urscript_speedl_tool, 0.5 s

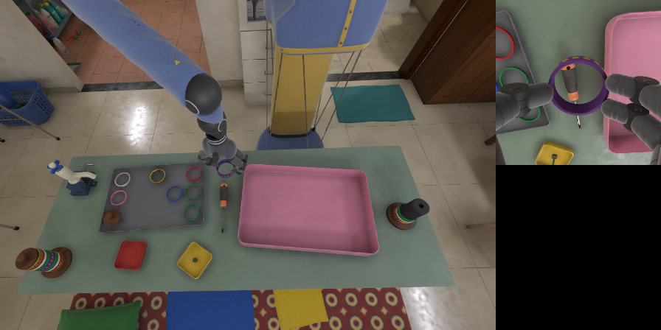R -112 735 393, 1 100 -1, 98 -1 -21, 52, tips 0 -38 164, 15 37 166, -15 37 166. Base. Camera 914, -3 88 48, 100 4 0

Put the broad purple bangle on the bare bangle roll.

speedl(in_tool([0.000, 0.245, 0.004, 0.00, 0.00, -0.06]), a=5)
rq_move(192)
set_thumb([0.000, 0.000, 0.000])
set_index([0.000, 0.000, 0.000])
set_middle([0.000, 0.000, 0.000])
set_base([0.000, 0.000, 0.000])
